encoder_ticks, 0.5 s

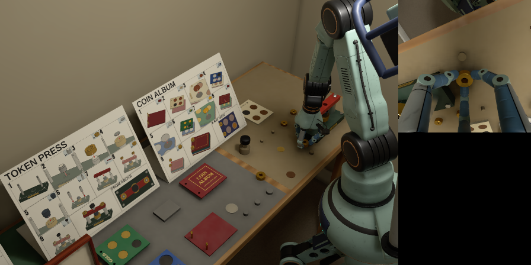R joints 65 15 144 28 19 -95, 95 -268 25, 1 0 -100, 100 5 1, 26, tips 0 -21 146, 18 11 146, -19 10 146. Torso joints 230. Base. Camera 343 1015 1132, 8 -76 -65, -99 -10 0
2792,2215,3684,2371,2267,969,26,0,-21,146,18,11,146,-19,10,146,230,0,0,2048

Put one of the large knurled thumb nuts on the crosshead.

2833,2052,3637,2221,2470,1002,11,0,-7,140,1,0,136,0,0,136,230,0,0,2048
